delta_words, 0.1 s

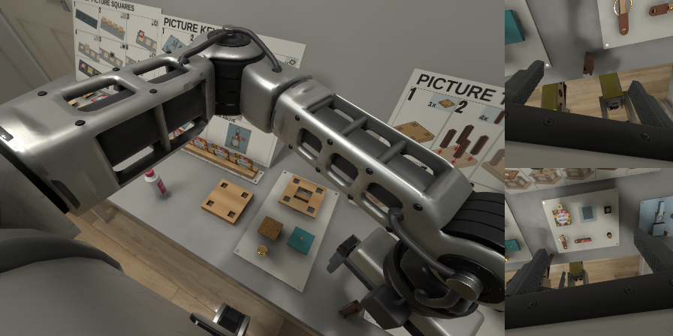R 388 196 117, 0 100 0, 91 0 -42, 110. L 162 365 59, -1 100 0, 59 1 -81, 110. Base. Head 25 50. Camera 461, 0 77 64, 100 0 0

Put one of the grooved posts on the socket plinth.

R right 0 L right 1 down 5 near 1 tipaway 0 B500500500
